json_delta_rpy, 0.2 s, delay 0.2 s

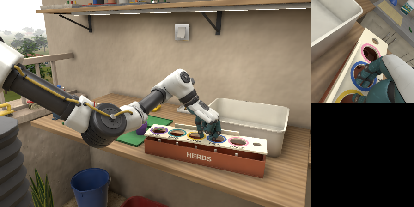R 421 -666 92, 6 0 -100, -9 -100 -1, 13, tips 16 32 125, 24 60 126, 6 60 125, -10 43 56, -22 42 51. Base. Camera -395 -735 479, 90 29 -31, 30 -95 -1

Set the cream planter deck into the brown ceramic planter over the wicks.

{"arm": {"position": {"x": -0.1, "y": 0.8, "z": -8.2}, "grip": 0.00}}
